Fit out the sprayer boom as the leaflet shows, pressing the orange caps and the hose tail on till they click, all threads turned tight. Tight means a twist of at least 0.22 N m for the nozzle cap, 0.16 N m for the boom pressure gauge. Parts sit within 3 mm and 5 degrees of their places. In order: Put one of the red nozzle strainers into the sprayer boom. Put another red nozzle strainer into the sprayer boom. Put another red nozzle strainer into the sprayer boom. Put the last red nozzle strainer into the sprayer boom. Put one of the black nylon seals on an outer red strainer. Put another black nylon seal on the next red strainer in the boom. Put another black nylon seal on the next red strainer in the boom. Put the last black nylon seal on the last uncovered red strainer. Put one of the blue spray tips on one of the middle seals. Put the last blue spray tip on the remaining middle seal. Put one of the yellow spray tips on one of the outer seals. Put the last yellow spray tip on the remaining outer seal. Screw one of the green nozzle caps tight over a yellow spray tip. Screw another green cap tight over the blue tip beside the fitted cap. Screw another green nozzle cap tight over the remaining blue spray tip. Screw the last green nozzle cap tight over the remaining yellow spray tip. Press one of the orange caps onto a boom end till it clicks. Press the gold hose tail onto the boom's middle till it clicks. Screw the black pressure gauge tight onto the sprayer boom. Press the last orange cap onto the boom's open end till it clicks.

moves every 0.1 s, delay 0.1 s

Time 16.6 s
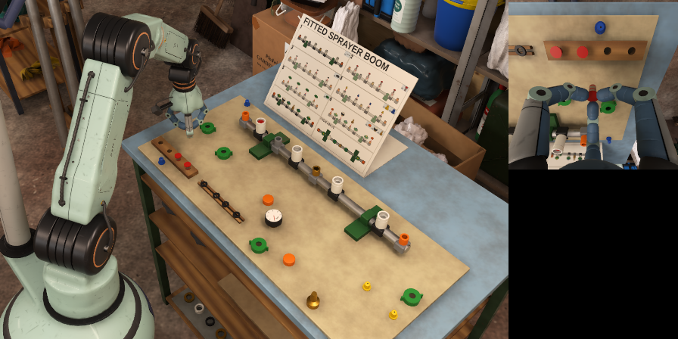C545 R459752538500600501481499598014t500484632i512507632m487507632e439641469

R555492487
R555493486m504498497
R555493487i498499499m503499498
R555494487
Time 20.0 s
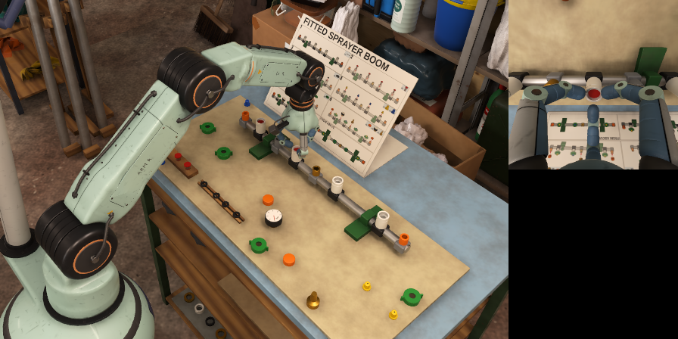C545 R530753522501600500481500598026t500479632i518511633m482510632e470659466

R497487501
R484487501
R469491502t500499500m499501500
R455498503500501500500
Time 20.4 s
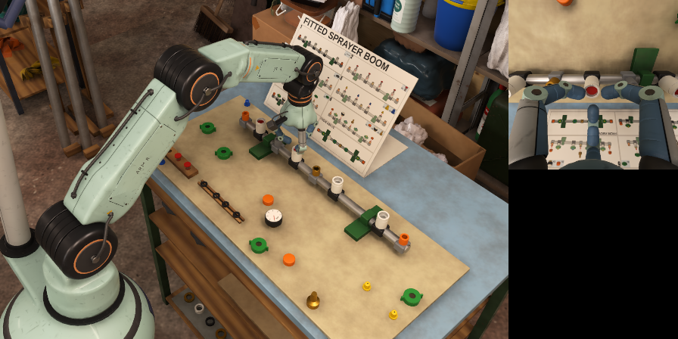C545 R527750522501600500482500598026t500479632i518511633m482510632e468656466

R446504503500502500500
R443508503500503500500
R442509504500503501500
R442509504500504501500
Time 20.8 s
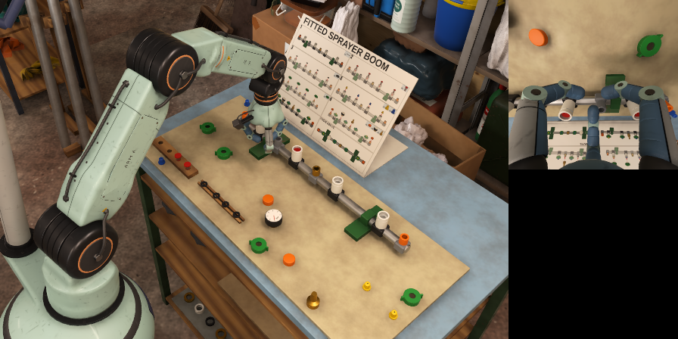C545 R505751523502600500484500599028t500478632i518511633m481511632e457646464

R443510503500504501500
R443510503500504501500
R442510504500504501500
R442510504500504500500
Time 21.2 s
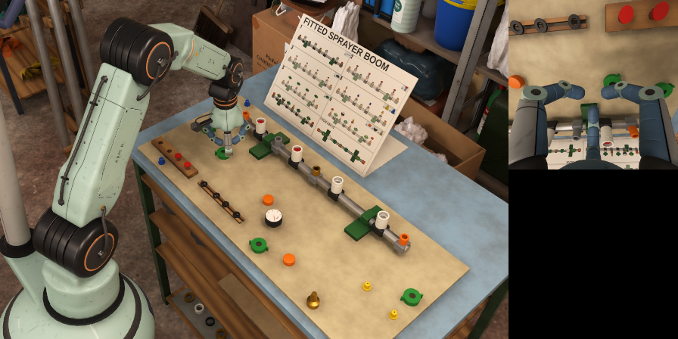C545 R480755524501600501490500599028t500478632i518511633m481511632e447640463

R444509504499503500500
R453506503500503501500
R464504502500504501500
R477502502500503501500
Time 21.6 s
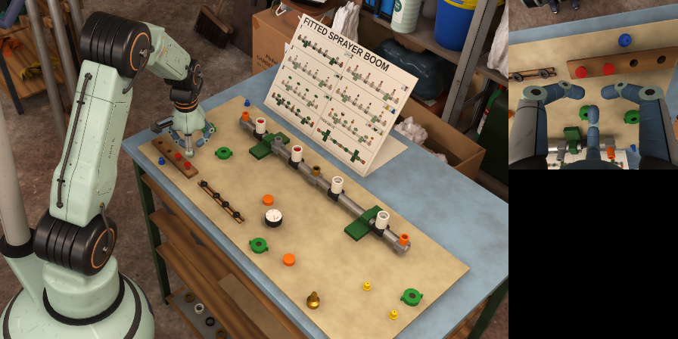C545 R456759526502600500495500600028t500478632i518511633m481511632e438638464

R487502501500502501500
R494501500
R499500500
hold
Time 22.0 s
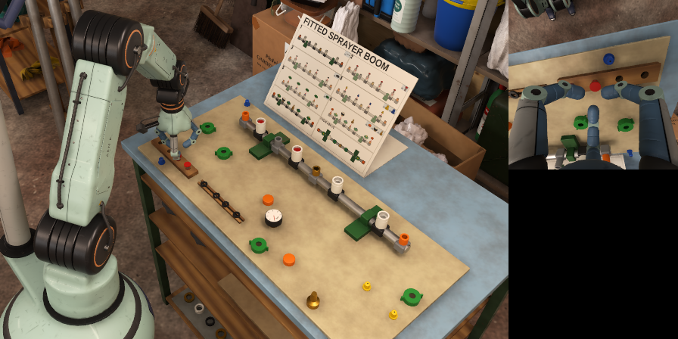C545 R449760526501600500499500600028t500478632i518511633m481511632e435637465

hold
R499506501
R499511501
R499513501
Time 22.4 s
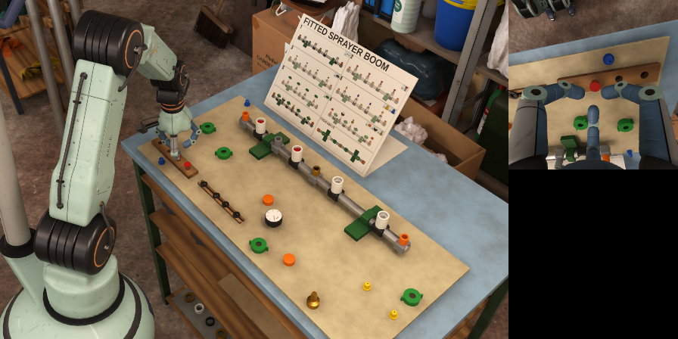C545 R449761527501600500499500600028t500478632i518511633m481511632e435638465

R499513501t500505500i495497499m504497500
R499509501
R500505500t500505500
Rt500504500i496498500m504498500
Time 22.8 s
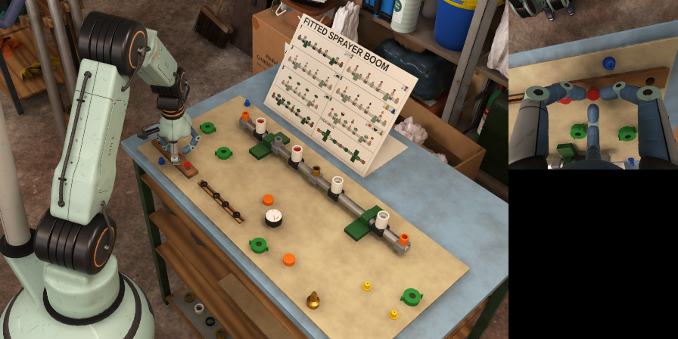C545 R448766527501600500499500600021t500482632i515509632m484509632e436640468

R500501500t500503500i496498500m504498500
Rt500499500i500500501m504498500
Ri501500500m504498500
Rt500501500i499499499m501500500
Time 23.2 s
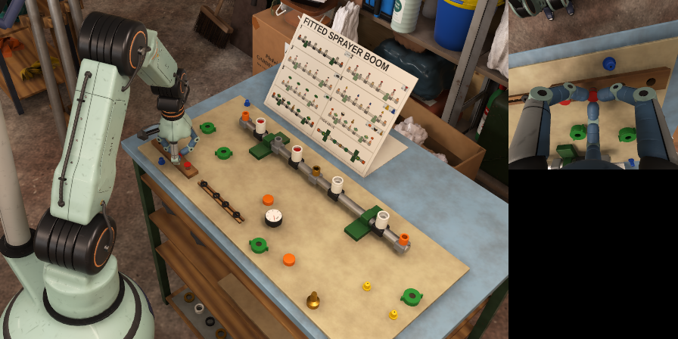C545 R448766527501600500499500600014t500484633i513508633m488507633e436640469

Rt500503499i495497497m503498498
Rt500504498i494497496m503498497
hold
Ri495497497
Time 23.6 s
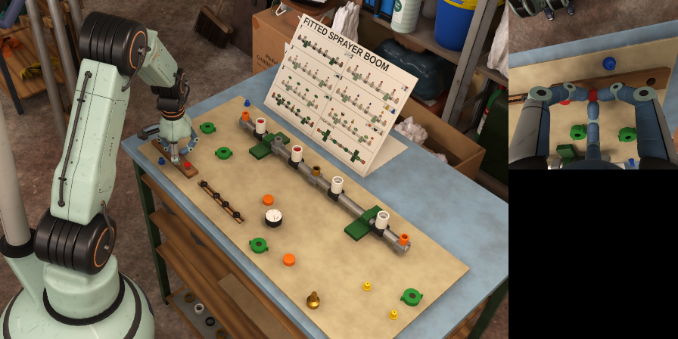C545 R448766527501600500499500600014t500484633i513508633m488507632e436640469

Ri496497498
R500500500
R500496500
R500491500t500503499m504498498
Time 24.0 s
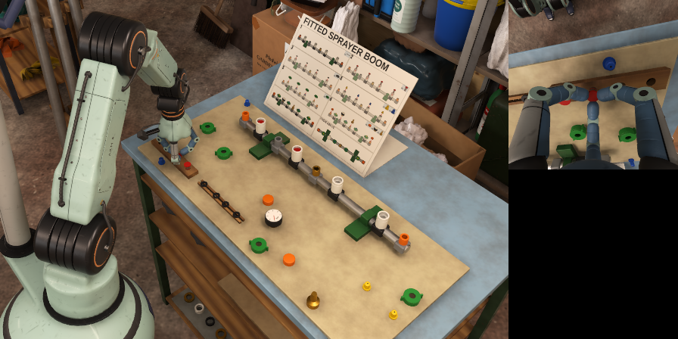C545 R448766527501600500499500600014t500484632i513508633m488507632e436640469

R500486500t500502499i496498498m503499498
R502483500
R509484498
R518486494i497498498
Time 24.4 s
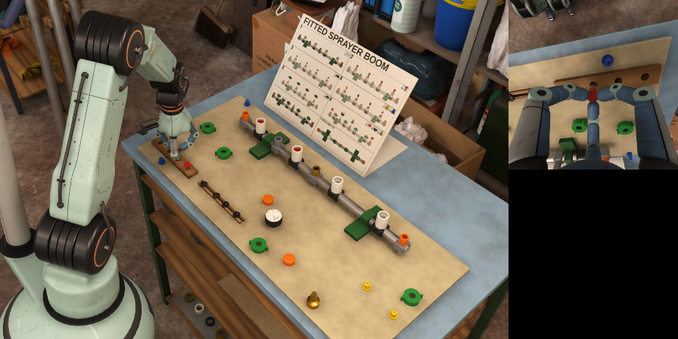C545 R449761527501600500499500600014t500484633i512507633m488507632e435638466

R531488490
R542489486
R548489484
R552490483
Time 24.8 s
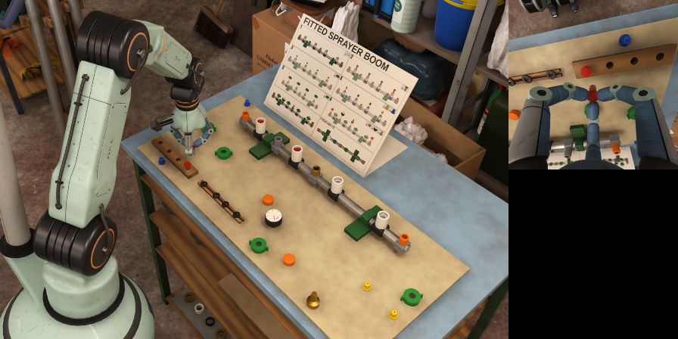C545 R461755523500600501499500600014t500484633i512507633m488507632e439636461

R553491483
R553492483t500503498i496498498m503498498
R553493483
R553494483
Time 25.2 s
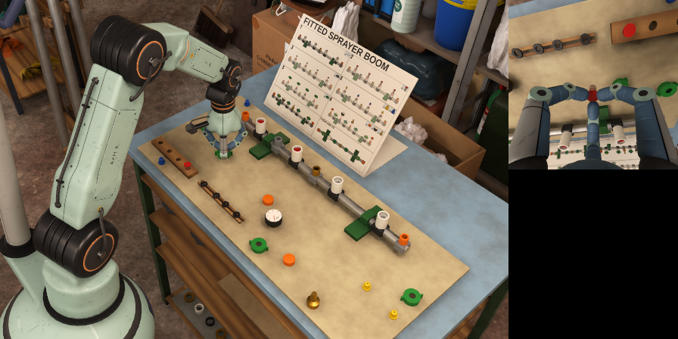C545 R484751515500600500499500600014t500484633i512507633m488507632e447636457

R553494483i496498497
R553494483
R553494482
R553494482i495498497m504497497
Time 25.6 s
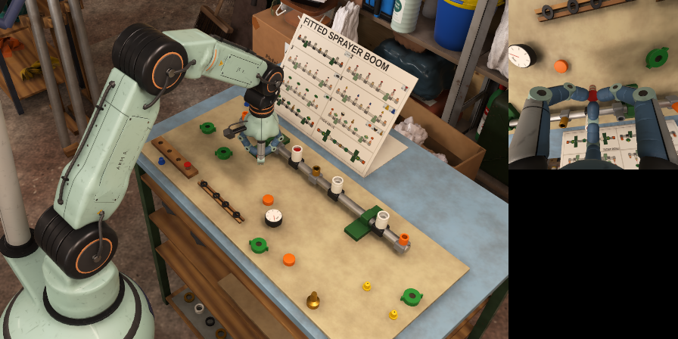C545 R508748508500600500499500600014t500484633i512508633m488507632e456640455

R553495483
R554496483
R553496483
R552497483
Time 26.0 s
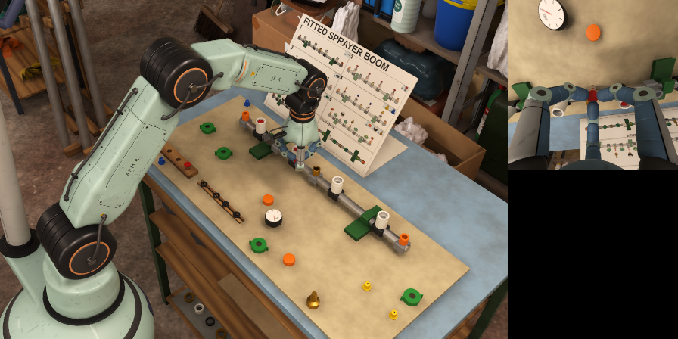C545 R531746500500600500499500600014t500484633i512508633m488507632e467647454

R545498486
R535499489
R522499493
R512499496i497498498m504498498
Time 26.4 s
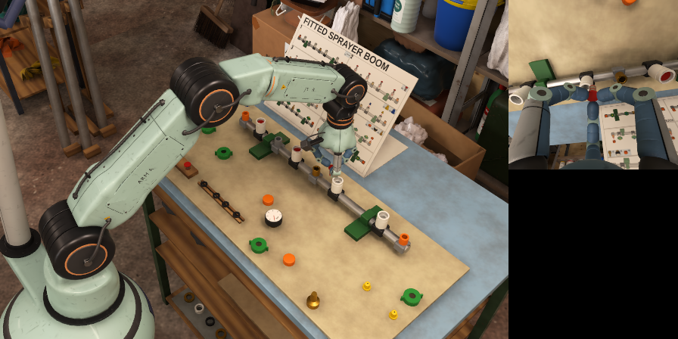C545 R551744494500600500499500600014t500484633i512508633m488507632e478657453

Rm503499498
R501500500
hold
Rm503498498
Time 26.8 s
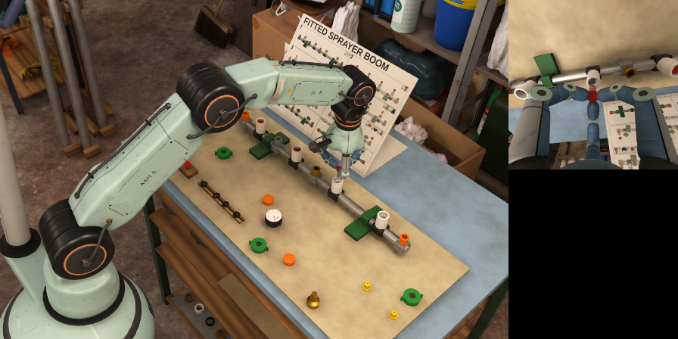C545 R554744493501600500499500600014t500484633i512508633m488507632e480658453

R499501500
R499506500
R499511500
R499513500
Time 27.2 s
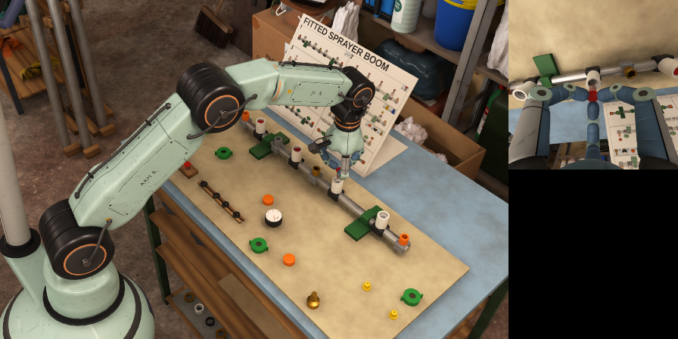C545 R554746493501600500499500600014t500484633i512508633m488507632e480659453

R499513500
R500512501
R500511501
R500508500
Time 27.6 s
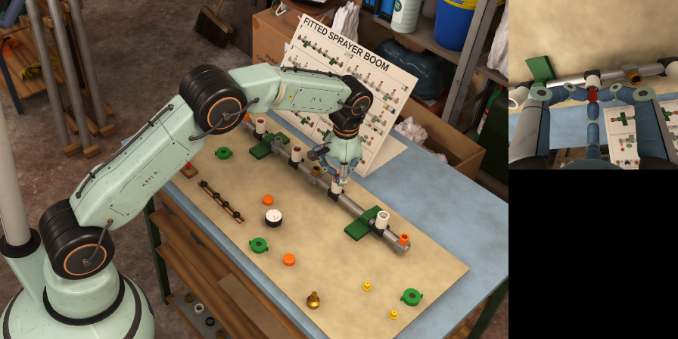C545 R554751493501600500499500600014t500484633i512508633m488507632e481660454

R500506500t500502499i498499499m502499499
R500503500t500501500i499500500m501500500
Rt500499500i501501500m499501500
Rt500496500i503502500m497502500
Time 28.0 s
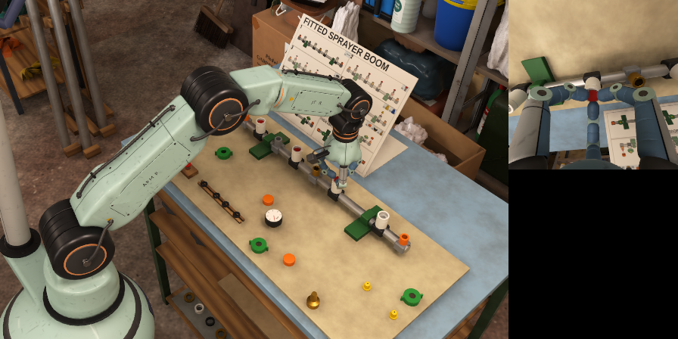C545 R554753493501600500499500600014t500484633i512508633m488507632e482661454

Rt500494500i505503500m495503500
Rt500496500i505502500m495503500
hold
hold
